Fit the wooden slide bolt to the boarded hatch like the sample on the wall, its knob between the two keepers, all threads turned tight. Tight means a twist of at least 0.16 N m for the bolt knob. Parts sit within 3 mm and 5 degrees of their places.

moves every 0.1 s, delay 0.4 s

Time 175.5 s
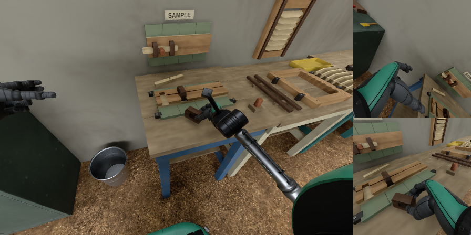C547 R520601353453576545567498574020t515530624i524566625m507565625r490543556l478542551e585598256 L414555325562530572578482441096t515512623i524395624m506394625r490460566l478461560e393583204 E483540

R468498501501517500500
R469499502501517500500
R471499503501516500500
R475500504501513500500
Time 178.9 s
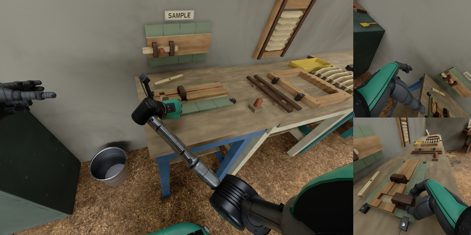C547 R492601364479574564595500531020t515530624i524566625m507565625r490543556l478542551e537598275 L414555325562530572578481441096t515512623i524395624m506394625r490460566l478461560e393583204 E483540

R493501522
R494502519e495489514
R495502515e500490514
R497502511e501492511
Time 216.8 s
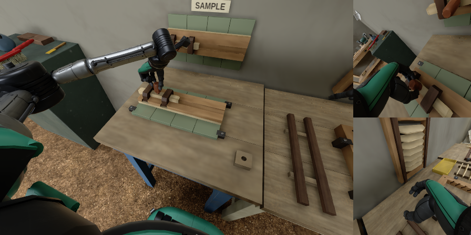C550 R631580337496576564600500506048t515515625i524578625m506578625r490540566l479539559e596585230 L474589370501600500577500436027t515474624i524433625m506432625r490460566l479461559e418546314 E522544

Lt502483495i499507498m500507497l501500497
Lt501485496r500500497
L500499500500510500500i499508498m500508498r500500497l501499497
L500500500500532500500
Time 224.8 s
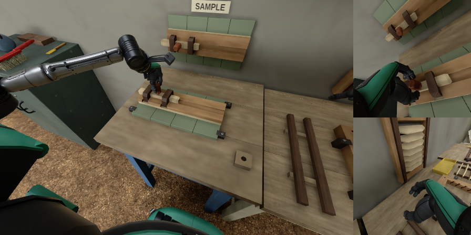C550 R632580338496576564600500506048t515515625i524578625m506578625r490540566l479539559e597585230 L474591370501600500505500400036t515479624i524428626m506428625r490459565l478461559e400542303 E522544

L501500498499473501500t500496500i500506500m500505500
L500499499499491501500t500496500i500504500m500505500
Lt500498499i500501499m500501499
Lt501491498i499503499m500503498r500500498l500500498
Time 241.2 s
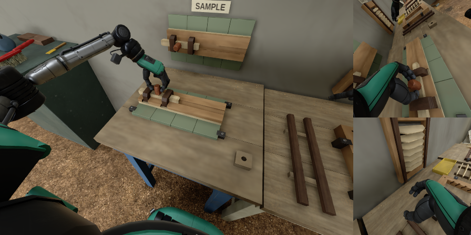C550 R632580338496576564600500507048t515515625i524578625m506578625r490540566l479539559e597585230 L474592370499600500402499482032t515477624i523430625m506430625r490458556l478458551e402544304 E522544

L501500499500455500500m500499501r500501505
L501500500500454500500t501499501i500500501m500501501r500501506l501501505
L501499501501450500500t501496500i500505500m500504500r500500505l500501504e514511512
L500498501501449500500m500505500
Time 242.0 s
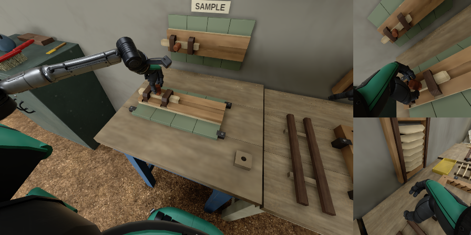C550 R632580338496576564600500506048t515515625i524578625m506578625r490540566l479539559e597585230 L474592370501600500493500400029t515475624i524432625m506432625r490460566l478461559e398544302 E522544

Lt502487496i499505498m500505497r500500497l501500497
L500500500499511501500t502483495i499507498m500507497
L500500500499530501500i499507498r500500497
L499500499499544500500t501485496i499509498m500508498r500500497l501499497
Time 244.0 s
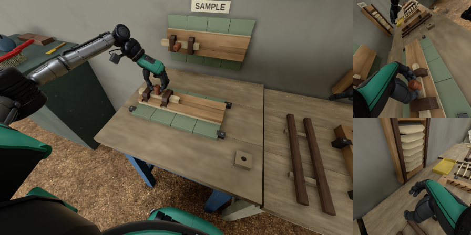C550 R632580338496576564600500507048t515515625i524578625m506578625r490540566l479539559e597585230 L474592370501600500401501516027t516475624i524433626m506433625r491460558l479460553e406546308 E522544

Lt499500500r500500503l500501504
Lt499501500r500501504
L500499500500490500500i500499500m500499500r499499505l500500504
L500500500500470501500m500499500l501500502
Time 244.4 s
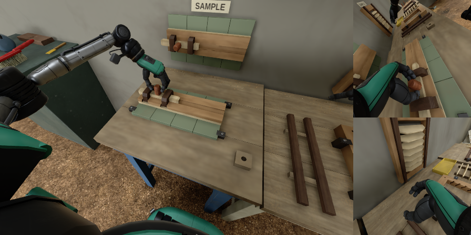C550 R632580338496576564600500507048t515515625i524578625m506578625r490540566l479539559e597585230 L474593370500600500401500516035t516478624i524428626m506429625r491460559l479460554e406546308 E522544

L499500500500456501500r500499503l501500502
L500499499501453500500r500500502
L500498499501459499500t500496500i500505500m500504500l500500501
L500499499501476499500i500506500m500505500
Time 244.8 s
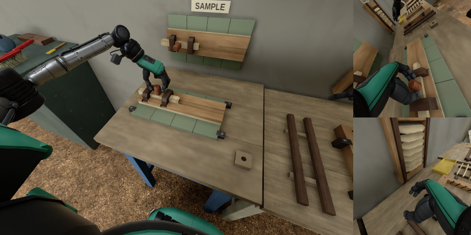C550 R632580338496576564600500507048t515515625i524578625m506578625r490540566l479539559e596585230 L474593370499600500400499496036t515479624i524427626m506428625r490460564l478461558e402545305 E522544

L499500500500492499500t500492500i500506500m500508500
Lt500496500i500506500m500505500
L499499500500503500500t500497500i500501500m500505500
L499499499500510500500t500494498i499505498m500503498
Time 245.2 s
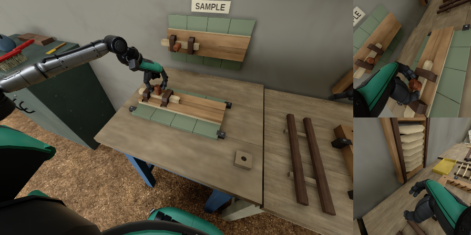C550 R632580338496576564600500507048t515515625i524578625m506578625r490540566l479539559e597585230 L474592370500600500417500445031t515476624i524431626m506430625r490460566l479461559e395542298 E522544

L500500499499516500500t501481494i498510496m500508496r500500497l500500498
L500500500499519500500t502471489i498516495m499513494l501500497
L500499500500520500500t502471489r500500497
L500499500500520500500i498516495m499513495r500500497l501499497
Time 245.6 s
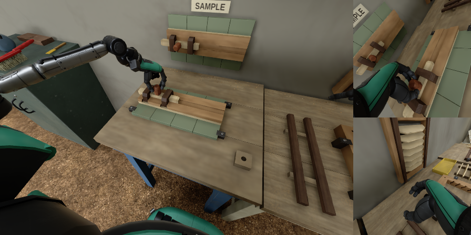C550 R632580338496576564600500506048t515515625i524578625m506578625r490540566l479539559e597585230 L474592370500600500412500452024t516473624i524434625m506435625r490460566l479461560e395542298 E522544

L500499499500519500500r500500497e510501509
L500499499500519500500l500500498
L500499499500520500500r500499497l500500498
L500499499500520500500
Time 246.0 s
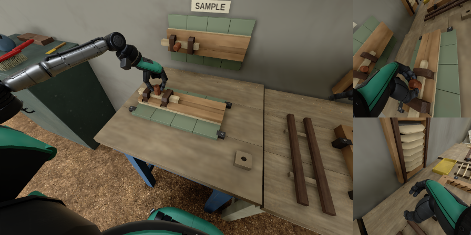C550 R632580338496576564600500506048t515515625i524578625m506578625r490540566l479539559e597585230 L474592370500600500402500479021t517471624i525434625m505436625r490460562l479461556e398544301 E522544

L500499499500517500500t497473490r500499497l500499498
L500499499499510500500
Lt494473490m501510496r500499498l500499498
L500499499500501501500
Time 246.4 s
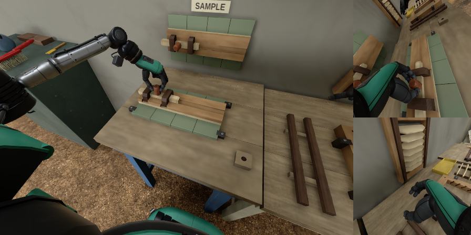C550 R632580338496576564600500506048t515515625i524578625m506578625r490540566l479539559e597585230 L474592370501600500400501503021t520471624i525434625m505437624r490459559l479460554e403545305 E522544

Lt493474490r499499499l500499499
Lt492475491i497516495m502510496r499499499l500499499
L500500499500498500500i497515495m502509496
L499500499500492500500t492476491r500499500
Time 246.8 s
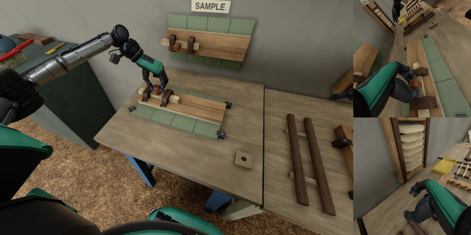C550 R632580338496576564600500507048t515515625i524578625m506578625r490540566l479539559e597585230 L474592370500600500401500512021t520471624i525434625m504437624r490458556l478459551e405546307 E522544

L498499499499489500500t496484495i498510497m501507497
L498499499499493500500t500496499i500502499m500502499
Lt502501500i500499500m499500500r500501500
Lt502501500i500498500m499499500
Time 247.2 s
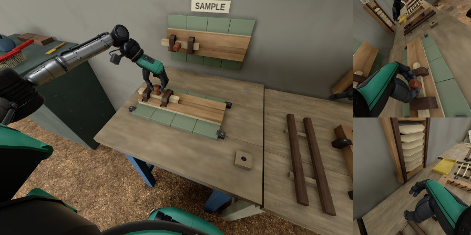C550 R632580338496576564600500507048t515515625i524578625m506578625r490540566l479539559e596585230 L474592370500600500400500506021t518471624i525434625m506436625r490458556l478458551e404546306 E522544

Lt501502500i500498500m499499500
Lt501502500i500498500m500498500
Lt500506500i500495500m500494500r500501502l500501502
Lt498505500i499496500m501493500r500501506l500501503
Lt497504500i499498500m502495500l501502506
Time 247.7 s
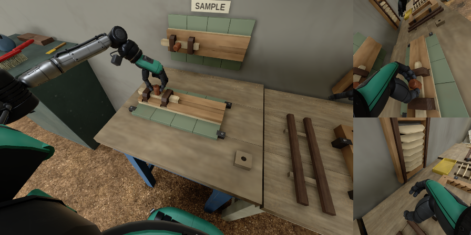C550 R632580338496576564600500507048t515515625i524578625m506578625r490540566l479539559e597585230 L473592370500600500400500500026t519473624i525432625m505434625r490458556l478458551e403545305 E522544

Lt497501500m501499500l501501504
Lr500500502
Lm500501500r500500502l500500502
Lt499500500r500500502
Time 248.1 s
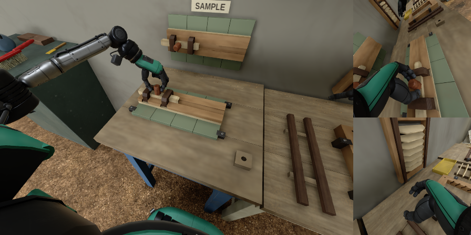C550 R632580338496576564600500507048t515515625i524578625m506578625r490540566l479539559e597585230 L473592370500600499400500500037t518479624i524427625m505427625r490459561l478460554e403545305 E522544

Lr500500502
Lr500500502l500500502
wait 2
L500490500t500504500i500496500m500495500r500500501l501501501
L500480500500499500500t500510500i500490500m500490500
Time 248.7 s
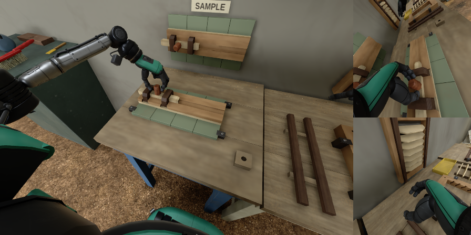C550 R632580338496576564600500507048t515515625i524578625m506578625r490540566l479539559e597585230 L473592370500600500400500500036t515479624i524428625m506428625r490459565l478460559e403545305 E522544

L497475500500498500500
L493476499499496499500
L485477499498493498500
L477479499497489497500
L470481499495486495500
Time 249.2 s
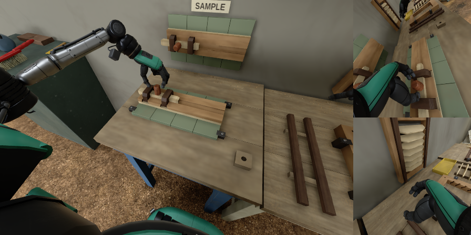C550 R632580338496576564600500507048t515515625i524578625m506578625r490540566l479539559e597585230 L473586370500600500400500499052t515486624i524420625m506420625r490459566l479461560e402544305 E522544

L467482499495485495500
L467482499495484495500
L467481499494484495500
L468483499494485495500
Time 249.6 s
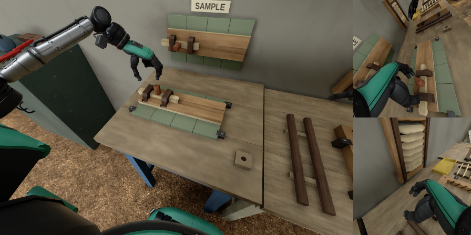C550 R632580338496576564600500507048t515515625i524578625m506578625r490540566l479539559e597585230 L464576370505600496401505484056t515489624i524418625m506418625r490459566l479461560e396540300 E522544

L471484499495486496500
L477487499497488497500
L483491499498492497500
L491495499498496498500
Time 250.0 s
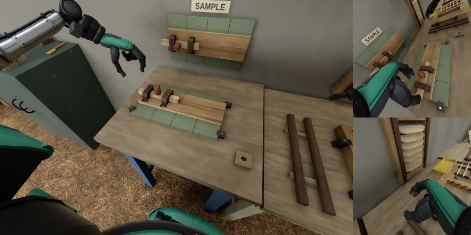C550 R632580338496576564600500507048t515515625i524578625m506578625r490540566l479539559e597585230 L450569369515598490408510461056t515489624i524418625m506418625r490459566l479461560e388536292 E522544

hold
hold
hold
hold
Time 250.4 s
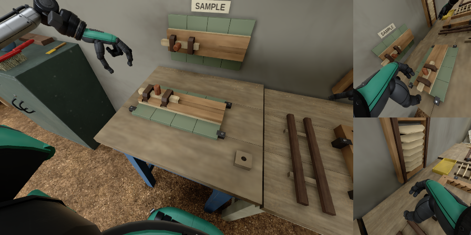C550 R632580338496576564600500507048t515515625i524578625m506578625r490540566l479539559e597585230 L443565369520597488415512449056t515489624i524418625m506418625r490459566l479461560e385534287 E522544

hold
hold
hold
hold
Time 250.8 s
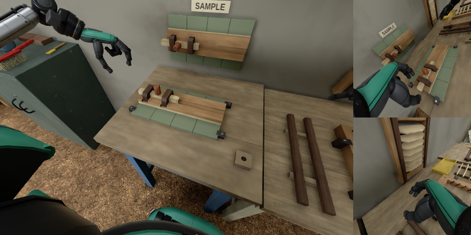C550 R632580338496576564600500507048t515515625i524578625m506578625r490540566l479539559e597585230 L443565369520597488415511449056t515489624i524418625m506418625r490459566l479461560e385534287 E522544

hold
hold
hold
hold
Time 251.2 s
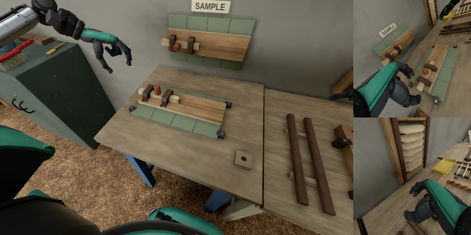C550 R632580338496576564600500507048t515515625i524578625m506578625r490540566l479539559e597585230 L443565369520597488415511449056t515489624i524418625m506418625r490459566l479461560e385534287 E522544

hold
hold
hold
hold
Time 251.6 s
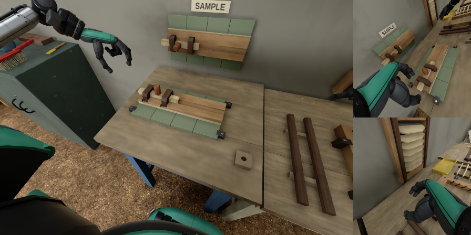C550 R632580338496576564600500507048t515515625i524578625m506578625r490540566l479539559e597585230 L443565369520597488415511449056t515489624i524418625m506418625r490459566l479461560e385534287 E522544

done
